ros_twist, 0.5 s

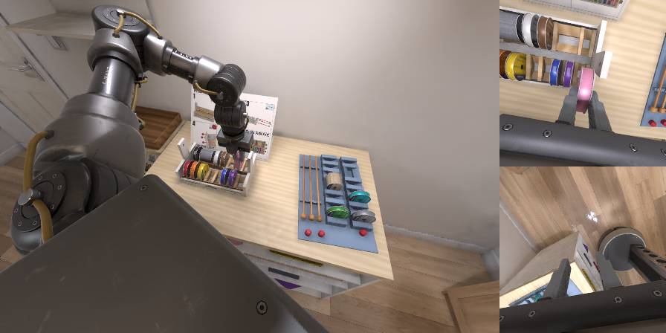R 446 -414 313, 0 0 -100, -98 -18 0, 40. L 444 384 201, 14 4 -99, 37 -93 1, 18. Base. Head 40 50. Camera 110 50 708, 49 41 -77, 64 -77 0

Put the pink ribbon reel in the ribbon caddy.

right_twist: {linear: {x: 0.000, y: 0.000, z: 0.000}, angular: {x: 0.00, y: 0.00, z: 0.00}}
right_gripper: {position: 0.040}
left_twist: {linear: {x: 0.000, y: 0.001, z: -0.047}, angular: {x: 0.00, y: 0.02, z: 0.08}}
left_gripper: {position: 0.010}
cmd_vel: {linear: {x: 0.000, y: 0.000}, angular: {z: 0.000}}
head: {pan: 0.00, tilt: 0.00}
